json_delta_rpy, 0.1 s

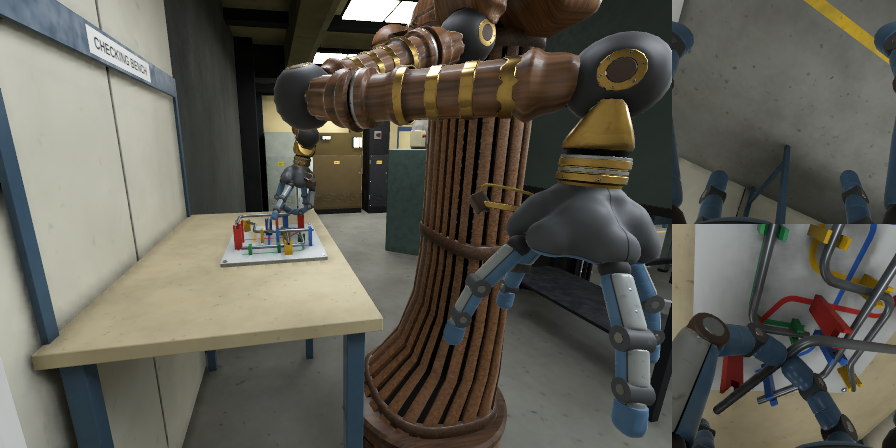R 476 -166 93, 22 -6 -97, 86 -47 22, 2, tips 0 -10 161, 140 0 161, 0 11 161, -141 0 162. L 236 721 121, 9 1 -100, -24 -97 -3, 195, tips 0 110 179, 110 0 179, 0 -110 179, -110 0 179. Base. Camera 543 999 344, -19 -95 -24, -98 20 0

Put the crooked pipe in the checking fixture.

{"right": {"position": {"x": 0.0, "y": 0.3, "z": -2.6}, "grip": 0.00}}
